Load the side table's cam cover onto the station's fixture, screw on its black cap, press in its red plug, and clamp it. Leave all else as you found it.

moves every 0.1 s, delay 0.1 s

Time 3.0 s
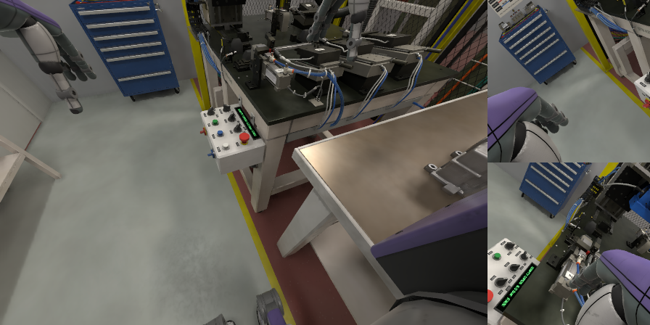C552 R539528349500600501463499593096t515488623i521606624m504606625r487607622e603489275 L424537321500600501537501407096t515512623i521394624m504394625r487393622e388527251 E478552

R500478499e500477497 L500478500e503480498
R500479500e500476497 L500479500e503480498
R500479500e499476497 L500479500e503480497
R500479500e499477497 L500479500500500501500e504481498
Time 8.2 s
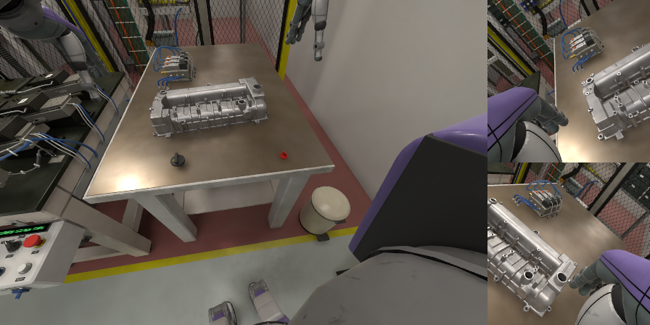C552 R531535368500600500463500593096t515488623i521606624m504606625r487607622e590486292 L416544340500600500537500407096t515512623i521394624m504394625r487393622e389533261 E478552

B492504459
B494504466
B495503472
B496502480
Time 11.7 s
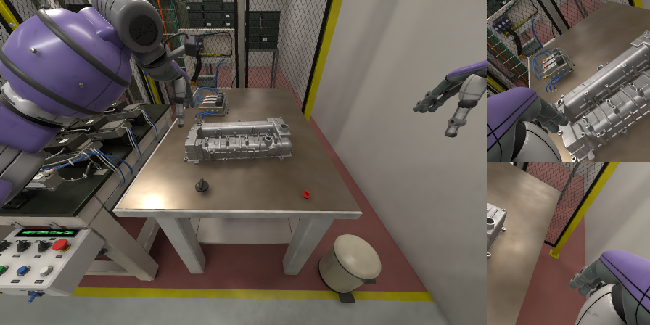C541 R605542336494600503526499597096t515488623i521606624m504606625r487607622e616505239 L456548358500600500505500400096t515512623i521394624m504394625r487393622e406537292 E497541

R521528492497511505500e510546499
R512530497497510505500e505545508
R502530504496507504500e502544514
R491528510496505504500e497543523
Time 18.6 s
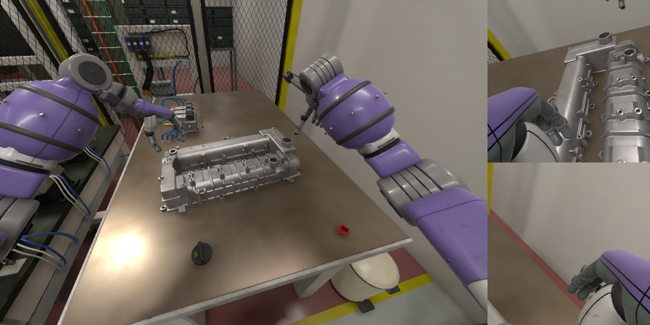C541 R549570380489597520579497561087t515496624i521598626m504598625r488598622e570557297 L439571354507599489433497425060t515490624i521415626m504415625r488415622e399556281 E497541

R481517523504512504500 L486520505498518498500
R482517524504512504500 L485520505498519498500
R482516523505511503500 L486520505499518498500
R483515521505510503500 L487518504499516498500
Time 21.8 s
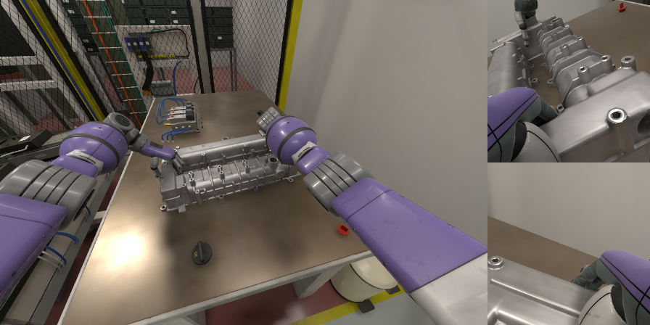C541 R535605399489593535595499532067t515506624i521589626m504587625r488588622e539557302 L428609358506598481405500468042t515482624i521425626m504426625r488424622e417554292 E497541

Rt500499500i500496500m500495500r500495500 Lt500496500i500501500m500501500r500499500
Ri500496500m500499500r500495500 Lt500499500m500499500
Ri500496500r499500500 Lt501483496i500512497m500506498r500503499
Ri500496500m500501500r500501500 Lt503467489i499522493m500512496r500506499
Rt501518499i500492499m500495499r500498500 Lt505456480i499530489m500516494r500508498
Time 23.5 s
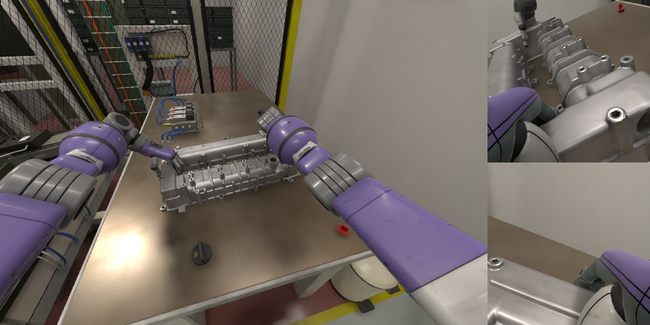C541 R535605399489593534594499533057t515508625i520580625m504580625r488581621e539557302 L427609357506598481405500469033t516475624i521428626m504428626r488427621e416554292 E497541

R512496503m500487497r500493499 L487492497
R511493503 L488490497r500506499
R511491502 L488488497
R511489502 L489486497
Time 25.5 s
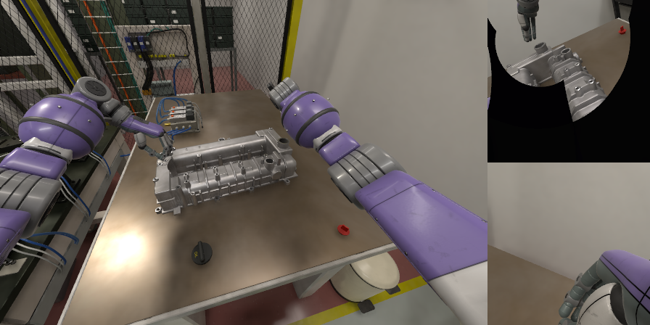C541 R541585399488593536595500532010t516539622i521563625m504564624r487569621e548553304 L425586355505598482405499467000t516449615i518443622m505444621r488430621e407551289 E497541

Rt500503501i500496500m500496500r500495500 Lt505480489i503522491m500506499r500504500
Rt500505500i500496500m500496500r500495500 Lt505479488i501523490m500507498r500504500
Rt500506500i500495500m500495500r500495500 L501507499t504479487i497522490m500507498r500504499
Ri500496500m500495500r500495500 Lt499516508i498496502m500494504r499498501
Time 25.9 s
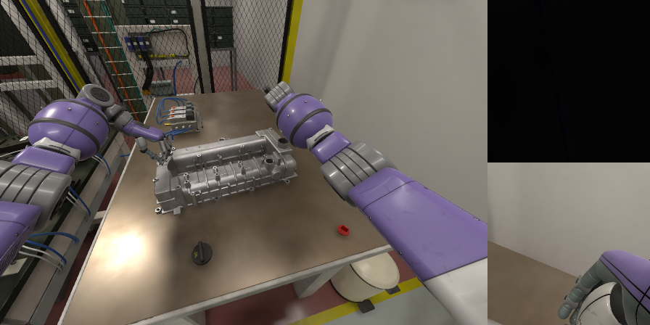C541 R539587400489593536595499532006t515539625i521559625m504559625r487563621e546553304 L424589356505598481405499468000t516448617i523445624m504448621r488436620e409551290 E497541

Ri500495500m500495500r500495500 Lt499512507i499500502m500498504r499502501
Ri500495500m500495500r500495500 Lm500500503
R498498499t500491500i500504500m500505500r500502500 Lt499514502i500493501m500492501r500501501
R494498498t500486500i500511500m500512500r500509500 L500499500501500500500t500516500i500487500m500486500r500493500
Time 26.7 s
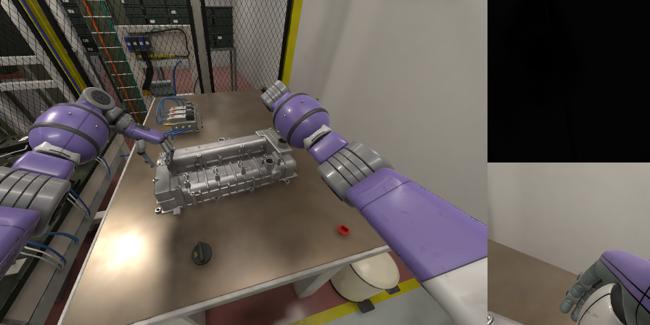C541 R536586399489593536595499532030t515524625i521570626m504569625r488567622e545553304 L424591356505598483405499468037t515479624i521427625m504429625r487426622e408553288 E497541

R490497497t500482500i500517500m500518500r500517501 L500499500502500500500t500506500
R491497499t500483500i500516500m500516500r500519500 L501499500502500500500
R495498499r500514500
L500499500
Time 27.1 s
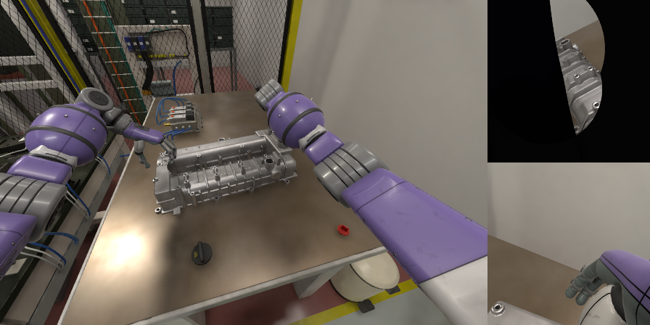C541 R531585398488593536595500532076t515502625i521593626m504592625r488590622e543553304 L424591356505599486405500468060t515491624i521416625m504416625r487416621e407555287 E497541

R500500500
hold
R499499500
hold
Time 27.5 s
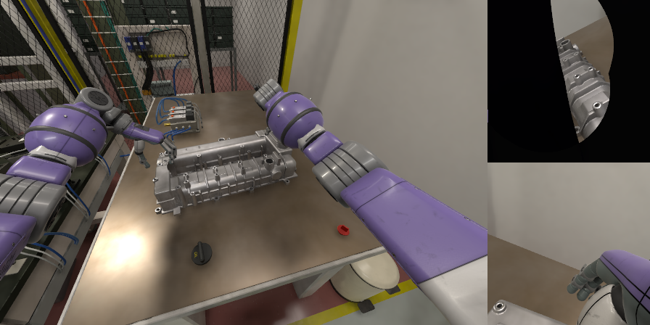C541 R531585398488593535595500532086t515496624i521597625m504597625r488598622e542553304 L424590356505599487405500468060t515491624i521416625m504416625r487416621e407555287 E497541

hold
R500499500
R499499500
hold
hold
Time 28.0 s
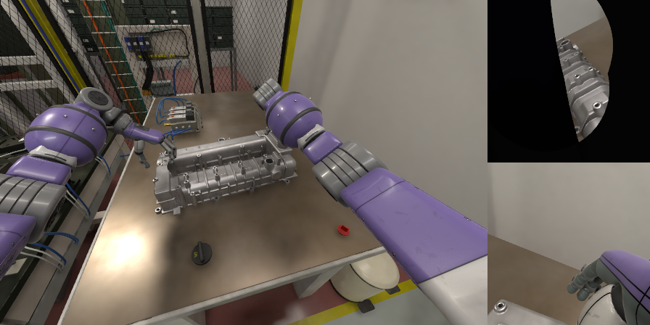C541 R530584398488593536595500532086t515496624i521597625m504597625r488598622e542553304 L424590356505599487405500468060t515491624i521416625m504416625r487416621e407555287 E497541

hold
Le495496498
Le492491497
Le490489497
Le491489497
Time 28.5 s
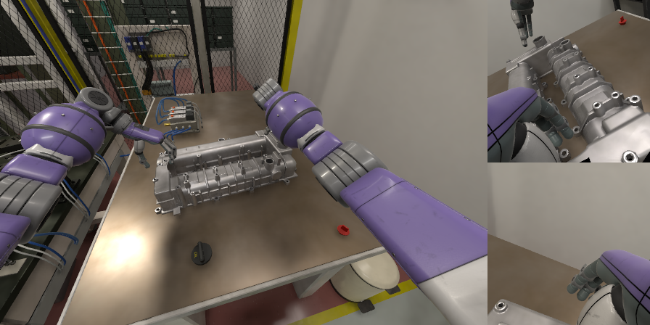C541 R530584397488593535595500532086t515496624i521597625m504597625r488598622e542553304 L424590356505599487405500468060t515491624i521416625m504416625r487416621e405553286 E497541

Le492489497
Le493488497
Le494488498
Le494488498
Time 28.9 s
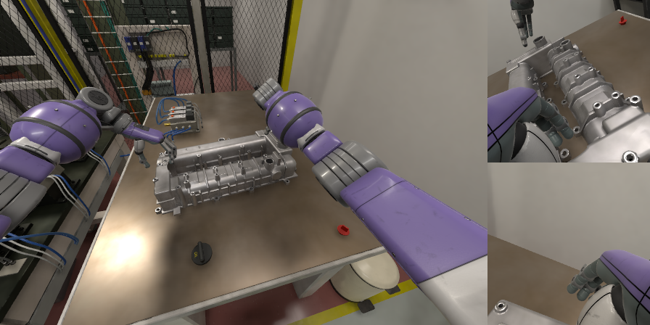C541 R530584398488593536595500532086t515496624i521597625m504597625r488598622e542553304 L424590356505599487405500468060t515491624i521416625m504416625r487416621e402548285 E497541

Le495487498
hold
hold
L500500500
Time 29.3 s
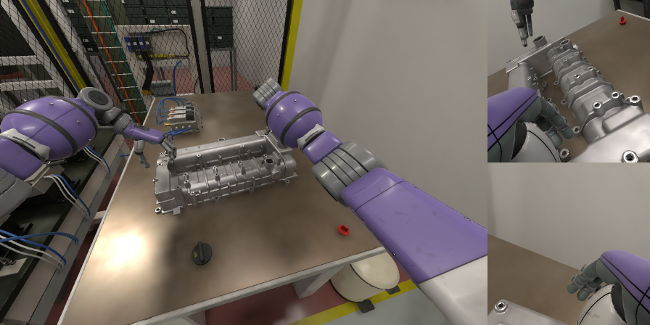C541 R530584398488593536595500532086t515496624i521597625m504597625r488598622e542553304 L424590356505599487405500468060t515491624i521416625m504416625r487416621e400543285 E497541

hold
hold
R500509500 L500508500
R500520500 L500518500
R500531500 L500527499500499501500
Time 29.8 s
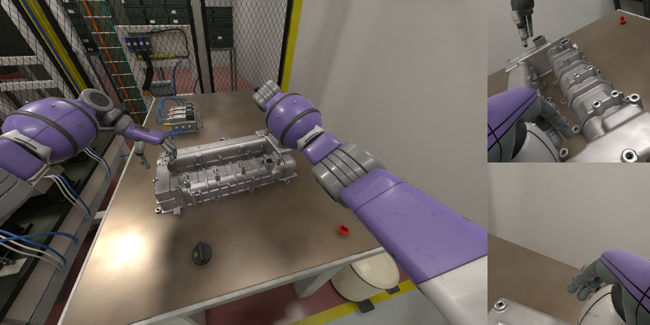C541 R530587398488593536595500532086t515496624i521597625m504597625r488598622e542553304 L424593356505599486405500468060t515491624i521416625m504416625r487416621e400544285 E497541

R500532500 L500529500
R500531500 L499528499
R500526500500499500500 L500523500
R500520500 L500516500
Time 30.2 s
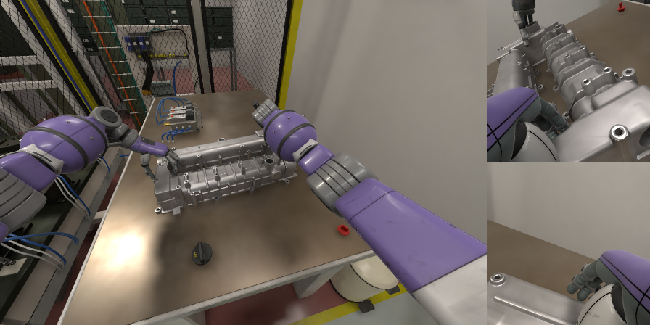C541 R530599398488593535595500532086t515496624i521597625m504597625r488598622e541558302 L424604355504599487406500467060t515491624i521416625m504416625r487416621e402549285 E497541

R501514500 L500512500
R500506500 L499506500
hold
hold
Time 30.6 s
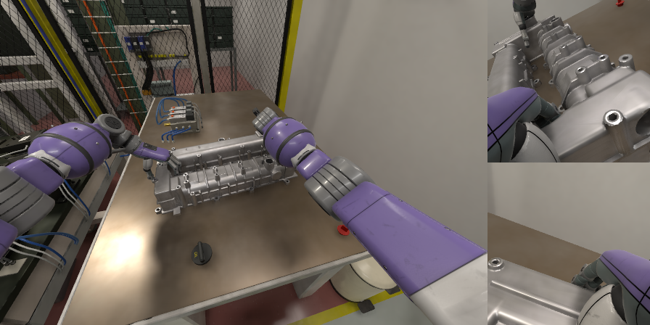C541 R531604397488593535594500533086t515496624i521597625m504597625r488598622e540560301 L424608355504599487406500467060t515491624i521416625m504416625r487416621e403552285 E497541

Rt500503500i500497500m500497500r500499500 Lt500496500i500503500m500503500r500503500
Rt500505500i500495500m500495500r500496500 Lt500494500i500505500m500505500r500505500
Ri500495500m500495500 Lt500494500i500505500m500505500r500505500
Rt500504500i500495500m500495500r500496500 Lt500495500i500505500m500505500r500505500
Rt500504500i500495500m500495500r500496500 L500500500t500496500i500505500m500505500r500505500
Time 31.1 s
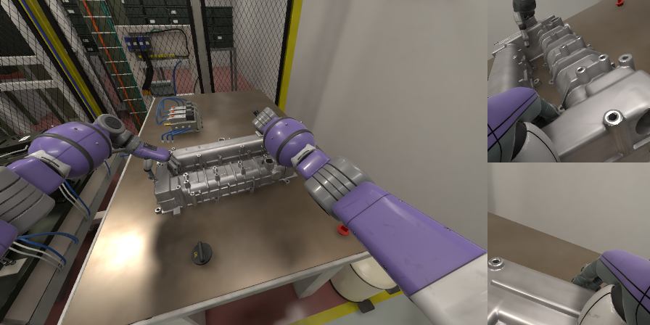C541 R530604397488593535594500533077t515500624i521593625m504593625r488595622e540560301 L424608355504599487406500467051t515486624i521420625m504420625r487420621e403552285 E497541

Rt500504500i500495500m500495500 Lt500497500i500505500m500505500r500505500
Rt500504500i500495500m500495500r500496500 Lt500497500i500505500m500505500r500505500
Rt500504500i500495500m500495500r500496500 Lt500497500i500505500m500505500r500505500
Rt500504500i500495500m500495500r500496500 Lt500496500i500505500m500505500r500505500
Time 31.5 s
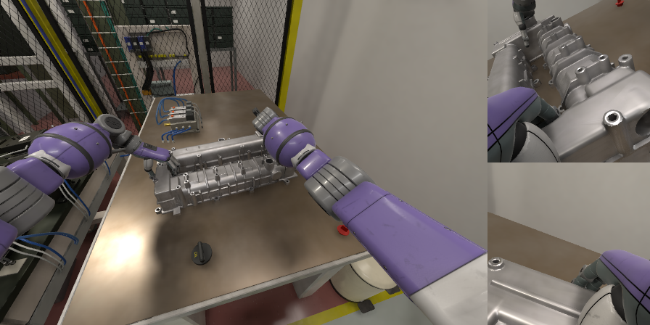C541 R530604397488593535594500533067t515505624i521586625m504587625r488591622e540560301 L424608355504599487406500467041t515482624i521426625m504426625r488425622e403552285 E497541

Rt500504500i500501500m499500500r500496500 Lt500496500i500501500m500499500r500505500
Rt500504500i500501500m500501500r500496500 Lt500493499i500505499m500502499r500506500
Rt500508500i500495500m500497500r500493500 Lt502476493i499515496m500508497r500503499
Rt502526497i500483499m500490499r500493500 Lt504461485i499524492m501514496r500507498
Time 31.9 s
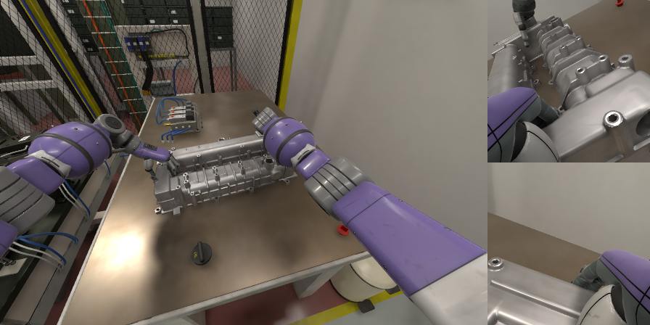C541 R530604397488593535594500533063t515508624i521586625m504586625r488586622e539560301 L424608355504599487406500467037t515479624i521428626m504428625r488429622e403552285 E497541

Rt503542490i499474496m500484497r500494499 Lt505456481i499527490m501514495r500508498
Rt504547486i499472495m500484496r500493499 Li499528490m501515495r500507498
Rt504548485i499471494m501482496 Lt505456480
R500501500r500492499 L499500500
R504501501 L495500499m500515495
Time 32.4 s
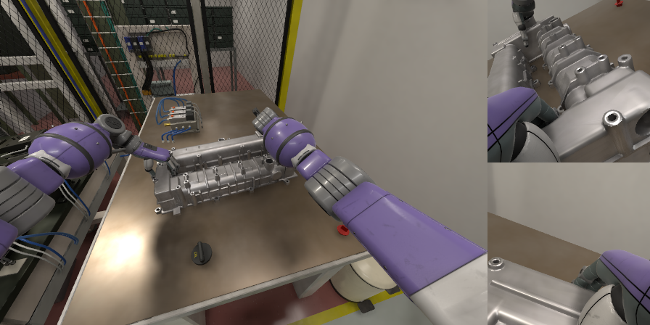C541 R530604397488593535594500533057t515511625i521583625m504584625r488584622e540560301 L424608355504599487405500468033t515477624i520430625m504429625r488429622e403552285 E497541

R508500503 L491500497
R511500504 L488500496e493496496
R513499504i500474495m500486497 L486499496t505459481i500530489m501518494
R513499504t505552484i500477495m500489497r500495500 L485499496t505459480i500530489m501517494r501507498
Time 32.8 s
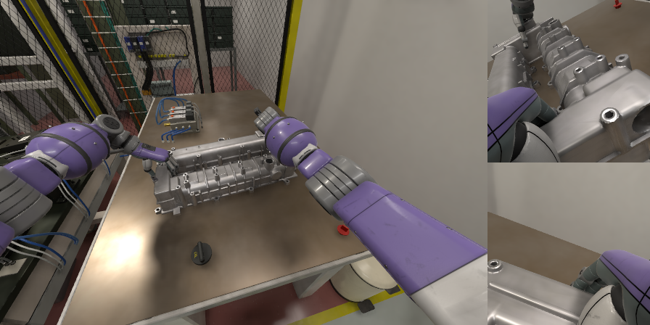C541 R531605398487593535594501534058t514506624i520578625m504579625r487580621e540559301 L423608355505599487405501468032t515474623i520427626m503426626r487426622e402551285 E497541

R513498504i500476494m500489497r500493499 L485498496
Lt505461481m501519494r501507498
R513498503
Lr500507499
hold
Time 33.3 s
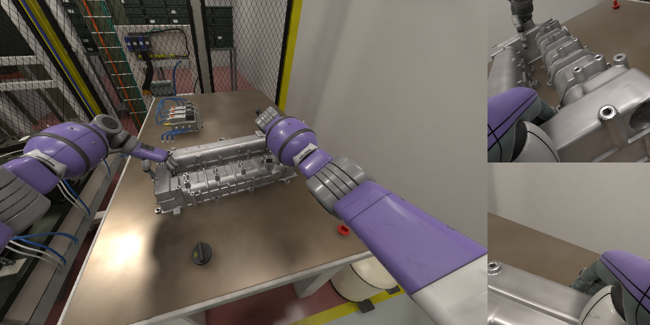C541 R532604398487593535594501534058t514504624i521577625m503577625r487577621e540559301 L423608354505599487405501469032t515471623i519423626m503423626r487423621e402551285 E497541

L487499497
R515498503500502499500 L486499496
R518498504 L484499496
R519498504r501494499
R521497504500502498500 L483499496t505464482r501507499
R521496504 L484498497
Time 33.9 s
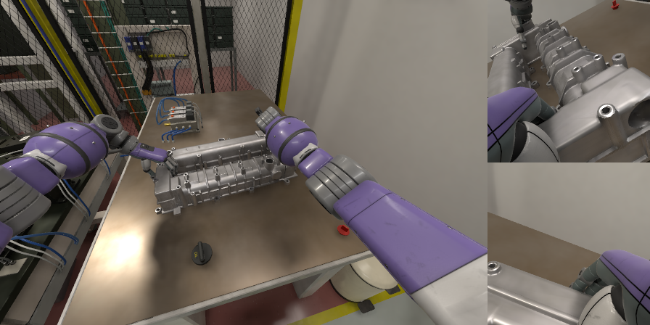C541 R532605399486593535594501534058t514504624i521576625m503577625r487577621e540559301 L422608354505599487405501469032t515469623i519422626m503422626r487421621e402551285 E497541

R520495505 L484498497500496501500
R520493505501502499500 L484497497r500507499
R519492505 L484496498
R520491505501502499500 L485495498500497501500
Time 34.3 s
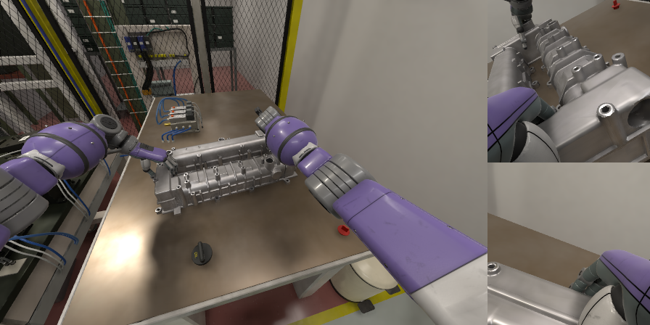C541 R532604399487593535594500534058t514503624i521576625m503576625r488576621e540558301 L422608354505599487405501469032t515468623i519421626m503421627r488420621e402551284 E497541

R520490504 L485494497i501537489r500506500
R519489503 L485493497
R519487502 L485492496
R519485502 L486490496
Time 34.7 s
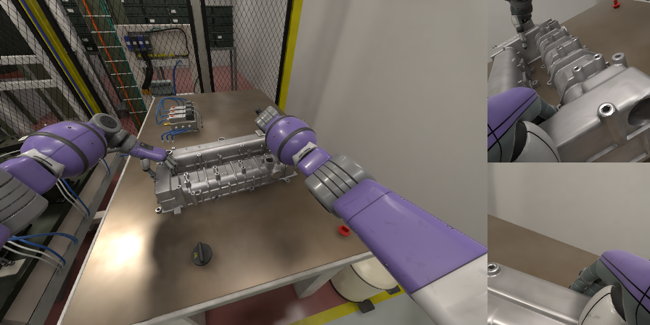C541 R532604399488593535594500534058t514503624i521576625m503576625r488576621e540558301 L422607354505599488405501469033t516467622i521420626m504420627r488419621e402550284 E497541

R519484502 L486489495
R519483502 L486487495
R519482502 L487487495
R519482502 L486488495
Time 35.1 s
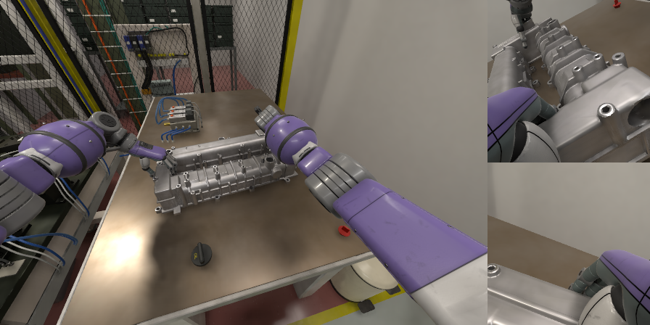C541 R533603399488593535594499533058t514503624i521575625m503576624r488576621e540558301 L422606354504599487405500469033t516466622i522419627m504419628r488418621e401550283 E497541

hold
L486491495
Rr500494499
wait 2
R518482501 L487489494
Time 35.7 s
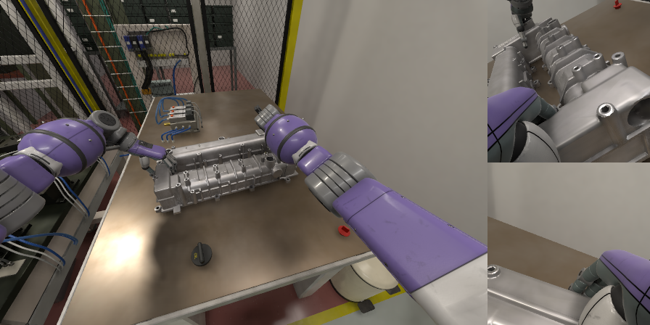C541 R533603399489593535594499533058t513503624i521575625m503576624r487576621e540558301 L422606354504599487405500469033t516466622i522419627m504419628r488418621e401550283 E497541

R518480501 L487487494
R518477501 L487484495
R518476501 L487482495
R518474501 L487480494
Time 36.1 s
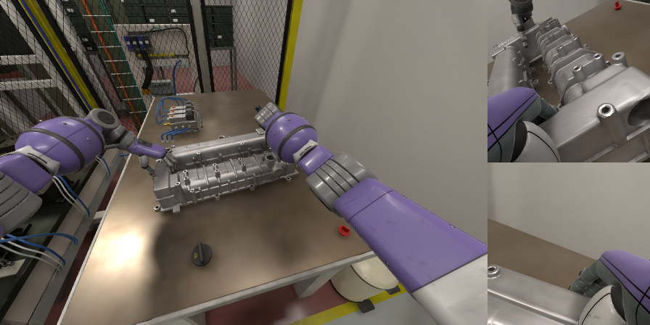C541 R533601398489593535594499533058t513503624i521575625m503576624r487576621e540558301 L422604354504599487405500468033t516466622i522419627m504419628r488418621e401549283 E497541

R518472501 L487478494
R518469501 L487475494
R519467501e516487503 L488473494
R521466500 L491472492
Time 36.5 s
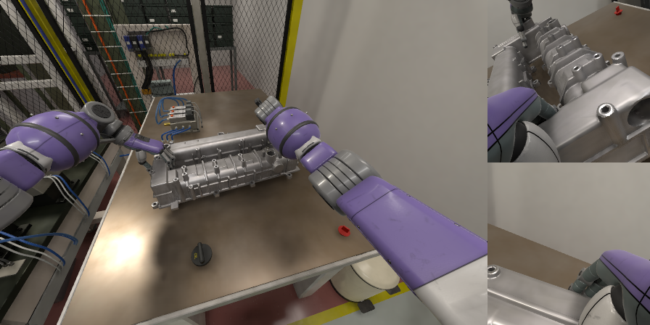C541 R533595398489593535594499533058t513503624i521575625m503576624r487576621e541557301 L422598354504599487405500468033t516466622i522419627m504419628r488418621e399547282 E497541

R524465500502500501500 L496472489501497500500
R530466500501499501500 L504472484501495500500
R535468501501497501500 L513474479501493500500e475492477
R539472501501496502500 L520479475501493499500e476493477
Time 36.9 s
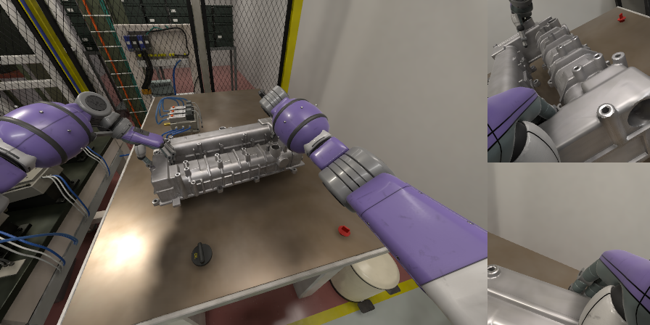C541 R536588398488593535593498536058t513503624i521575625m503576624r487576621e546555302 L427591350504599487406499466033t516466622i522419627m504419628r488418621e395545279 E497541

R542474501502495502500 L525481472501492499500
R542476501502495501500 L527483471501492499500
R542476501501495501500 L528484471501492499500
R541476501501495502500 L529485472501492499500
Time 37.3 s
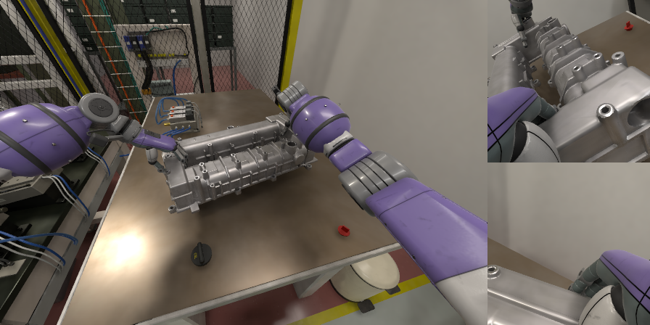C541 R546585398485593534590498544058t513503624i521575625m503576624r487576621e556556300 L441588341505599488409499457033t516466622i522419627m504419628r488418621e387544272 E497541

R541478501502495502500 L530486472501492499500
R541479501502494501500 L531487472500492499500
R541478501501494501500 L532488472500492499500e495493495
R540478501501495502500 L532489472501492500500
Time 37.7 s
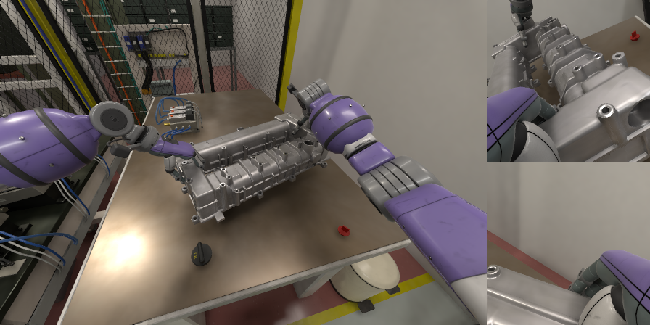C541 R556583398481593533585498553058t513503624i521575625m503576624r487576621e564557298 L457586331506599489414499449033t516466622i522419627m504419628r488418621e385544269 E497541

R539478501502495502500 L533489471501492499500
R539479501502494501500 L535489471501493499500
R539479500501494501500 L536490471501493499500
R538478500501494502500 L536490471501492499500
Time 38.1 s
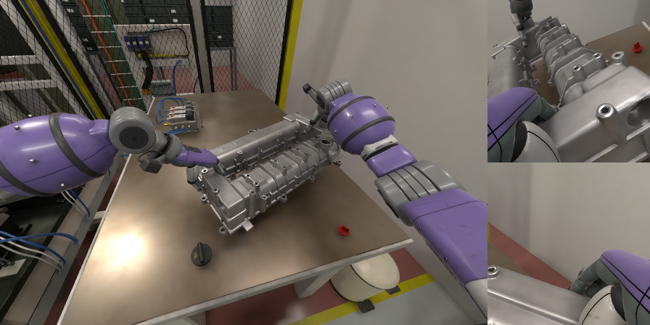C541 R566582398478593531580498560058t513503624i521575625m503576624r487576621e571557296 L474586322506599490419499441033t516466622i522419627m504419628r488418621e387543272 E497541

R536478500502494502500 L536490471501492499500
R535478500502494501500 L536490472501493499500e517497518
R535478500502494501500 L537490471501493499500
R534478500501494502500 L538490470501493499500
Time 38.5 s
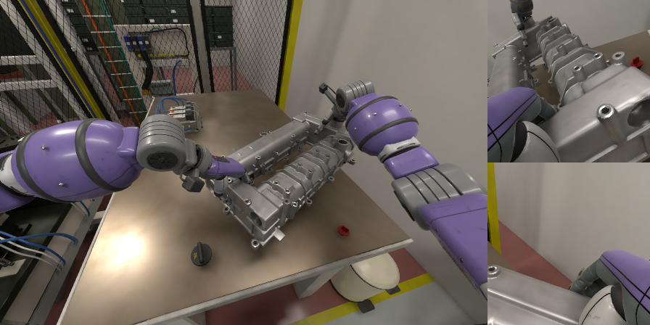C541 R575582398475592529574498568058t513503624i521575625m503576624r487576621e577557293 L491585314507599491425499433033t516466622i522419627m504419628r488418621e395544280 E497541

R533478500501494502500 L539490470501493499500
R532478500502494501500e511480499 L538490471501494498500
R531478499502494501500 L538490470501494498500
R531476499502494501500 L539490470501494498500
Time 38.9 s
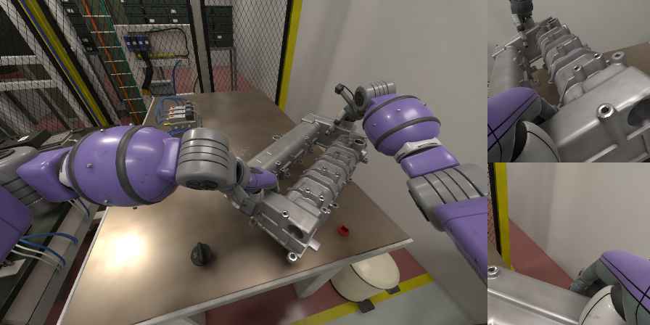C541 R584581397472592527567498574058t513503624i521575625m503576624r487576621e581555291 L508585305508599492432500427033t516466622i522419627m504419628r488418621e410546290 E497541

R530478499502494502500 L539491470501494499500
R530478499502494501500 L540490470501494499500
R529477499502494501500 L540489469501494499500e554495513
R526477499502494501500 L537490470501495498500e550494508
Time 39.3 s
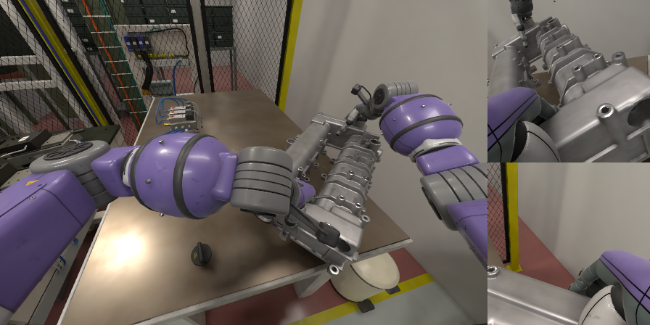C541 R593581396470592525560498580058t513503624i521575625m503576624r487576621e585553290 L526584297508599493439500421033t516466622i522419627m504419628r488418621e430548297 E497541

R523477499502495501500 L533490472501496498500
R520477500502496501500 L527490475501496499500
R518477500501496501500 L524490475501497499500e536488501
R515478500501497501500 L519491477501498498500e529481501
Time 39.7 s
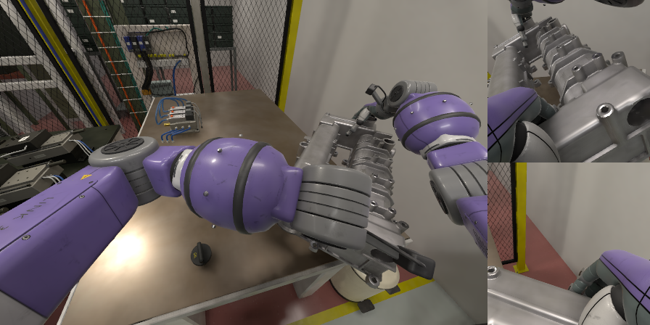C541 R600580395468592522554498584058t513502624i521575625m503576624r487576621e586550290 L540584291509599494445500416033t516466622i522419627m504418628r488417621e450547299 E497541

R513477500502498501500r500496500 L515491479501498498500r500507500e523484500
R511478500502498501500 L511491480
R509477501 L507490482501500499500
Rr501498500 L502491484
